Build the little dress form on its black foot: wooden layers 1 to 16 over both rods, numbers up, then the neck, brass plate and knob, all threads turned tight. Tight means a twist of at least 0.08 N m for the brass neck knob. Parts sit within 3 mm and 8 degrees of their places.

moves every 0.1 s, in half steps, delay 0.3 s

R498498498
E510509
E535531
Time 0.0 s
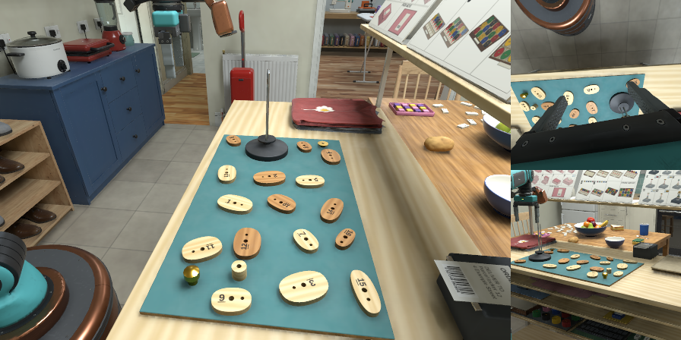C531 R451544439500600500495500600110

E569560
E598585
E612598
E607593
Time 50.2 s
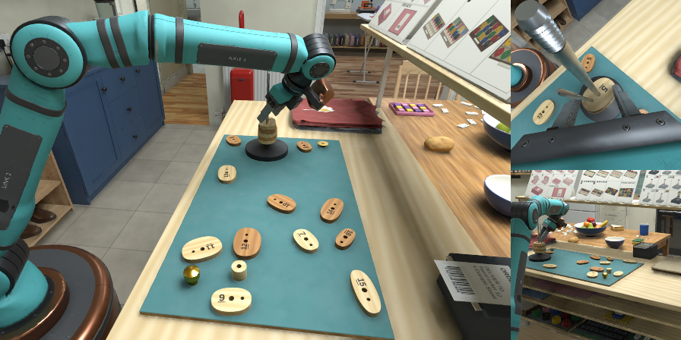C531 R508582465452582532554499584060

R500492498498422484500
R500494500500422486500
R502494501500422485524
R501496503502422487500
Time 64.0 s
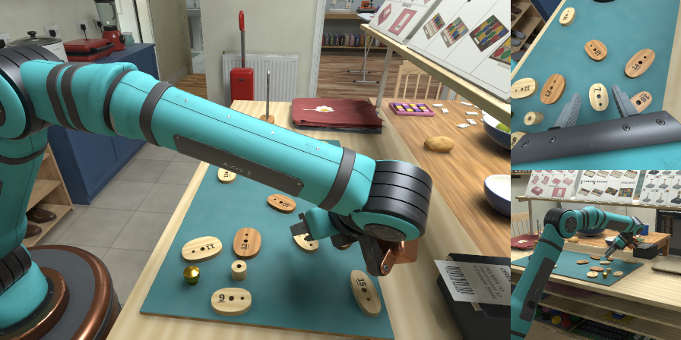C531 R525599364472573562591500541057

hold
R496496505
hold
hold
R499498502
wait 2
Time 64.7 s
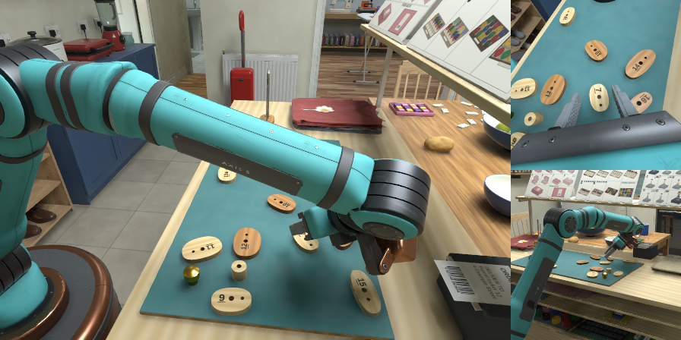C531 R524599364472573562591500541057

R495518509
R494536513500498500500
R494544513
R496536507
R496526502
R497516500
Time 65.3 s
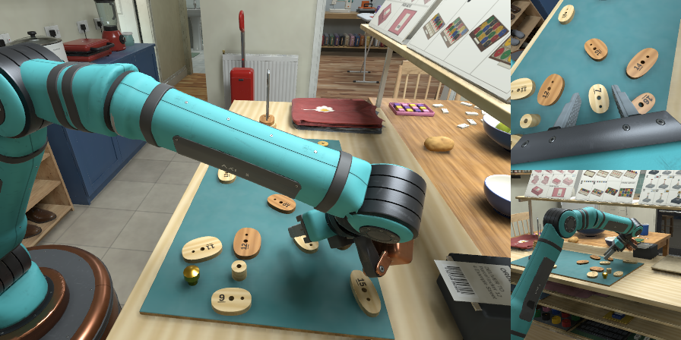C531 R524605366471573562591500542057

R499506502
hold
hold
R497498500500500500473
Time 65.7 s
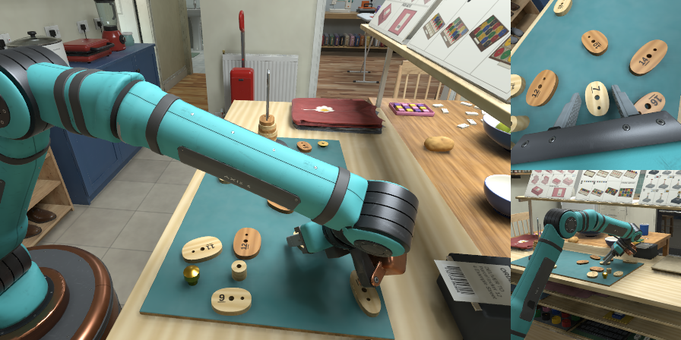C531 R524609366471573562591500542057

hold
hold
hold
hold
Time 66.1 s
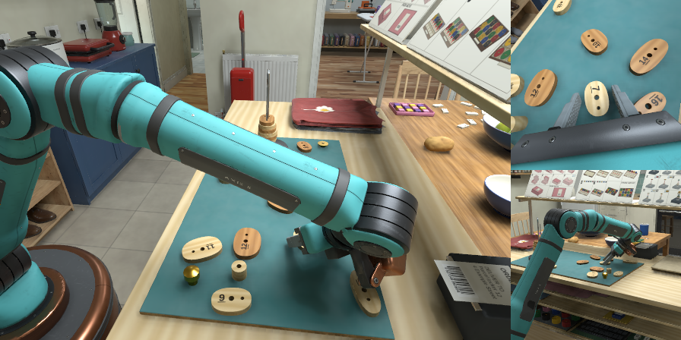C531 R524609366471573562591500542042

hold
R498472512
R495446525
R492420556498502499500
R489408587501504498500
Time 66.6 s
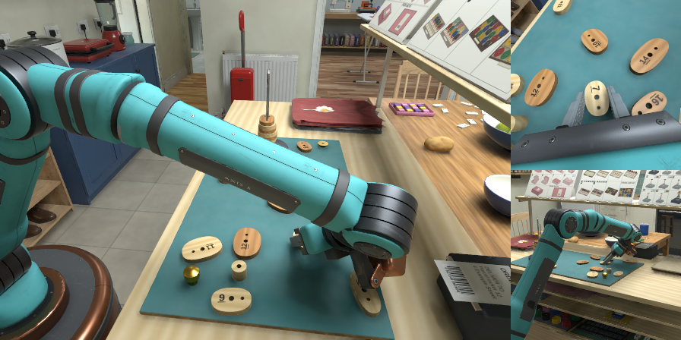C531 R524608366471573562591500542040

R487406612501508498500
R486410621500514500500
R484414623500518500500
R484412623502520501500
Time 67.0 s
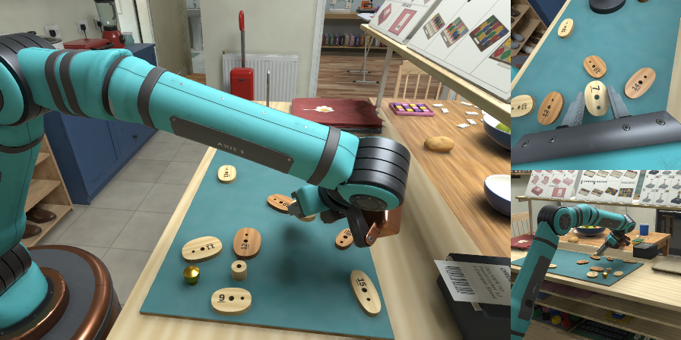C531 R522590383474573563592500539040

R481410622503520500500
R481410622501520498500
R480410619501520498500
R480410620500522500500
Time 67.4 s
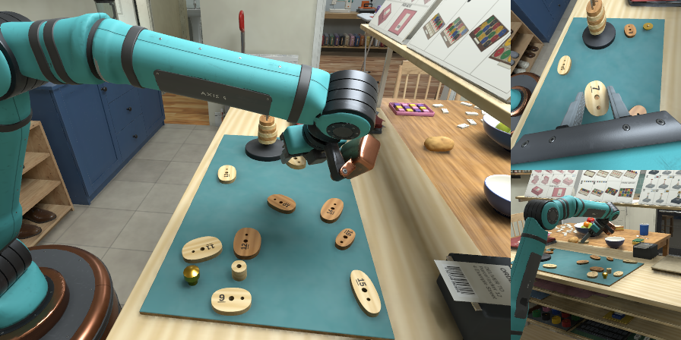C531 R519576404480573565596500528040

R479412620502522501500
R476412622503522499500
R476416623501522498500
R474424623501524498500
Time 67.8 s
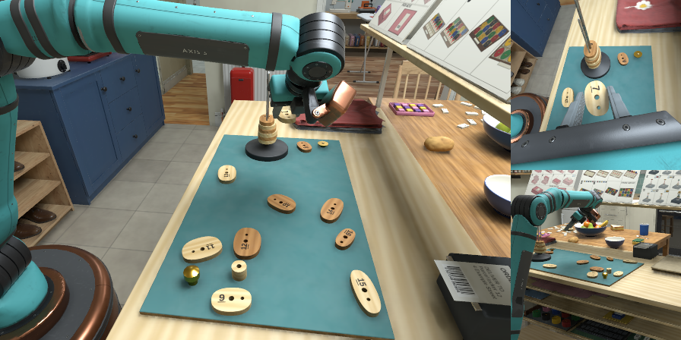C531 R515558430491573567599500513040

R474438627500526500500
R474456624502528501500
R478480604502520501500
R484500572502512498500
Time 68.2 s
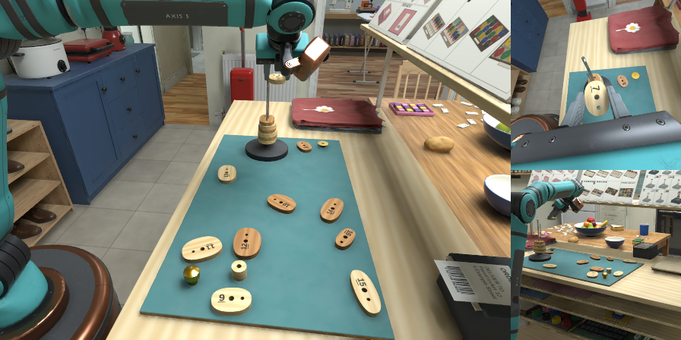C531 R511545451500573568600500499040

R493508537
hold
R498498500500500500500
hold
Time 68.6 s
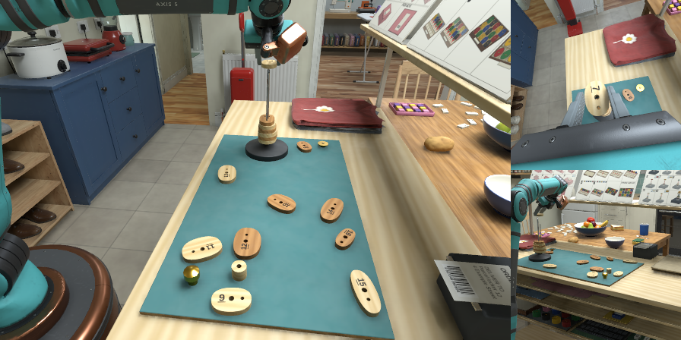C531 R508544467507573568599500490040

R498498498
hold
hold
R497498495
R497498493
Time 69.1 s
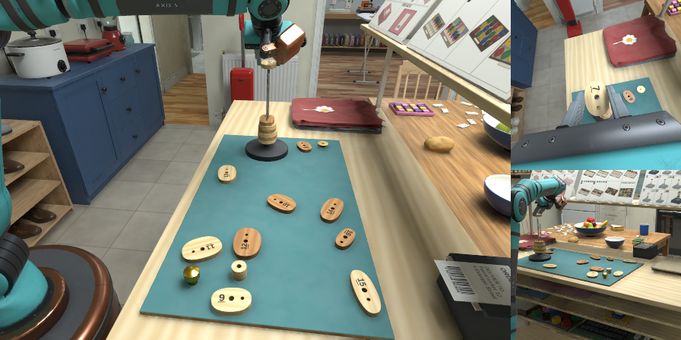C531 R508544467507573568599500490040

hold
hold
hold
R498500502
R497504504
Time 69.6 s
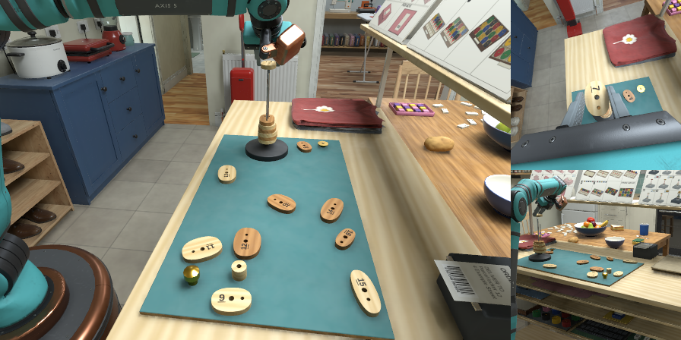C531 R508544466507573568599500490040

R497510504
R498512502
hold
hold
R498498498
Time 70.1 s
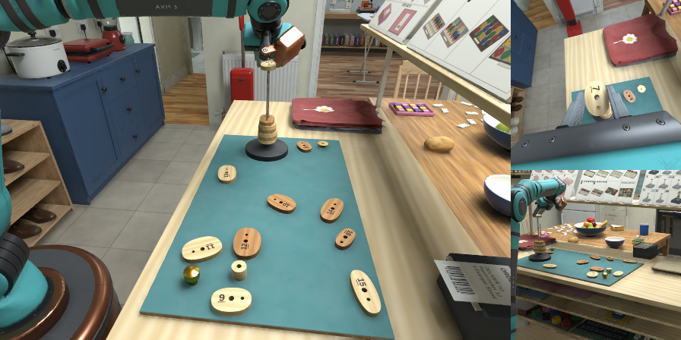C531 R508546467507573568599500490040

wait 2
R498512498
R496530497
R498560500
R498584500
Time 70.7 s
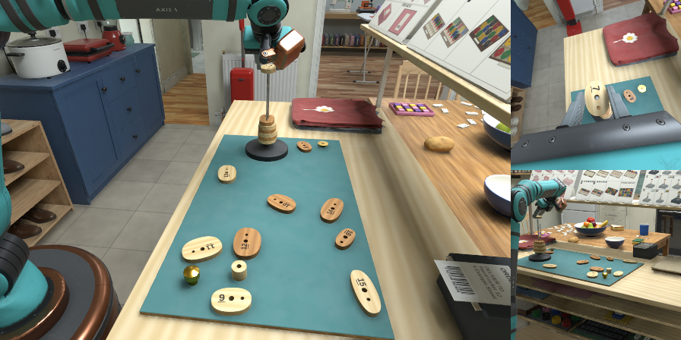C531 R508547467507573568599500490040

R498602500
R498606498
R498596498
R498582498
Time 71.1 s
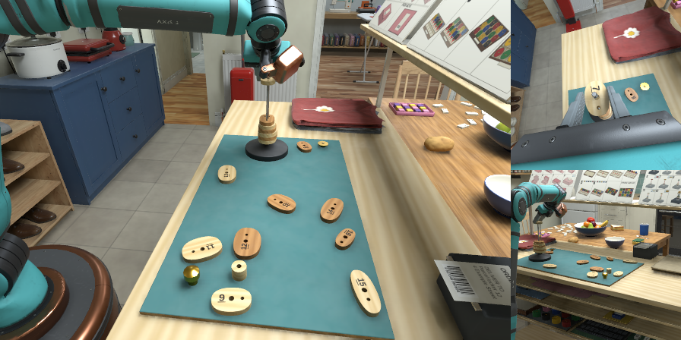C531 R508560467507573568599500490040

R496558497
R498538498
R498516500
R498506500500500500511
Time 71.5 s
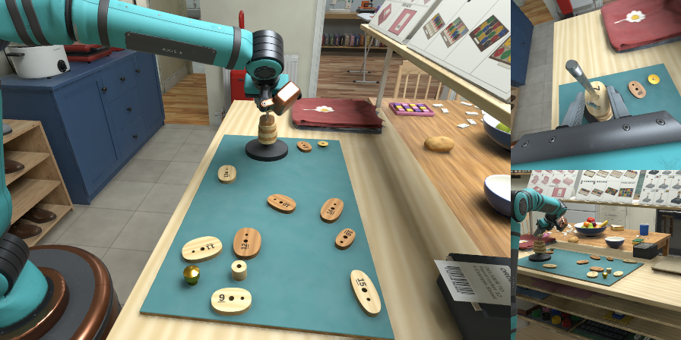C531 R508578467507573568599500490041

R498502498
hold
hold
hold
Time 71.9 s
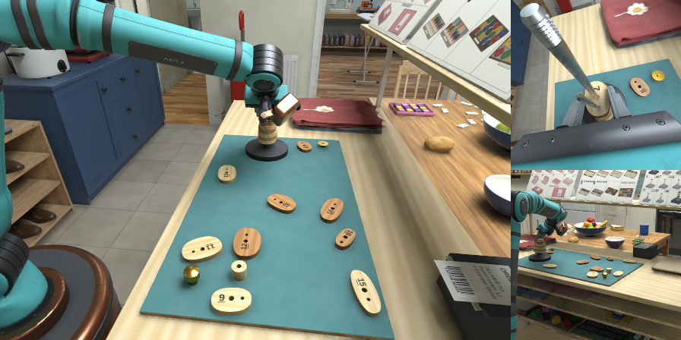C531 R508582467507573568599500490051

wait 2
R495486493498490500500
R494476487496478499500
R493474482492458501500
R493480484486440499500
